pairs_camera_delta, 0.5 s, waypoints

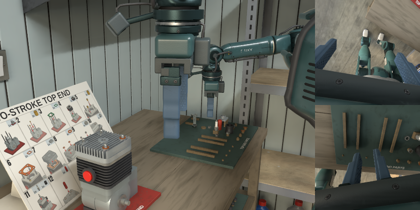R 188 26 1175, 1 96 29, 14 -29 95, 23. L 29 15 491, 0 96 29, 17 -29 94, 110. Base. Camera 516, 0 -96 -29

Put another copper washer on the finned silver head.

R: position x=+143 y=+7 z=+136 rotation rx=+0.6 ry=-2.8 rz=-1.0 grip=+3 | L: position x=+0 y=+0 z=+0 rotation rx=-0.1 ry=+0.0 rz=+0.0 | base forward=+0 left=+0 turn_left=+0.0
